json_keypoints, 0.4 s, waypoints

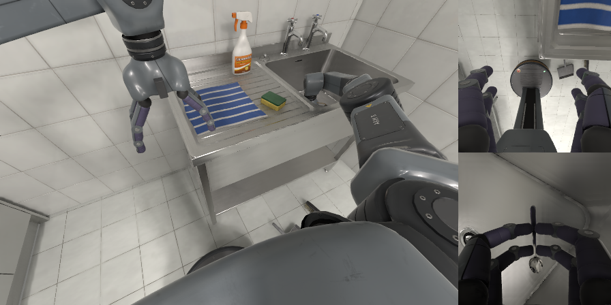R 622 -757 681, -6 -22 -97, -50 85 -16, 2, tips 22 -11 156, 22 10 156, -22 10 156, -22 -10 156. L 451 -34 1057, 0 0 -100, 0 -100 0, 151, tips 22 88 176, 22 -88 176, -22 -88 176, -22 88 176. Camera 119 -31 1350, 57 -25 -78, -41 -91 0
{"right": {"points": [629.1, -730.9, 797.8, 627.1, -766.7, 682.8, 616.1, -748.2, 679.3], "thumb": [22.1, -11.2, 156.0], "index": [22.1, 9.7, 156.0], "middle": [-22.1, 10.0, 155.9], "ring": [-22.1, -10.2, 156.0]}, "left": {"points": [451.5, -33.6, 1176.6, 451.5, -119.2, 1056.5, 451.4, 52.1, 1056.6], "thumb": [22.1, 87.6, 175.9], "index": [22.1, -87.6, 175.9], "middle": [-22.1, -87.6, 175.9], "ring": [-22.1, 87.7, 175.9]}}

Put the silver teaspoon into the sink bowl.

{"right": {"points": [628.6, -731.5, 767.2, 626.3, -766.6, 652.0, 616.2, -749.7, 648.8], "thumb": [22.1, -7.2, 153.1], "index": [22.1, 4.7, 153.7], "middle": [-22.1, 4.7, 153.4], "ring": [-22.1, -4.8, 153.4]}, "left": {"points": [451.1, -33.6, 1145.3, 451.1, -119.2, 1025.4, 451.0, 52.1, 1025.3]}}
